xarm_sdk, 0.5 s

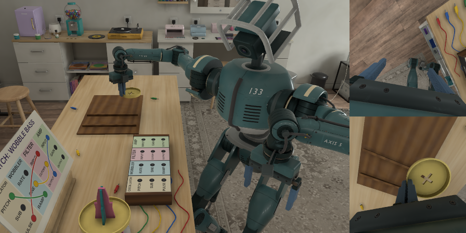R 147 -653 145, 0 -1 -100, -99 15 0, 3. L 377 268 234, 0 0 -100, 0 -100 0, 110. Base. Camera 979 487 787, -64 -59 -49, -69 73 2
right.set_servo_cartesian([147.2, -653.0, 144.9, 179.9, -0.9, -98.6])
right.set_gripper_position(26)
left.set_servo_cartesian([377.2, 267.7, 234.2, -180.0, 0.0, 0.0])
left.set_gripper_position(850)
base.move(0.0, 0.0, 0.0)

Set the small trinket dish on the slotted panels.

right.set_servo_cartesian([219.5, -563.4, 163.5, 180.1, 0.0, -68.0])
right.set_gripper_position(1)
left.set_servo_cartesian([377.2, 267.7, 234.1, -180.0, 0.0, 0.0])
base.move(-0.1, -0.1, 0.0)
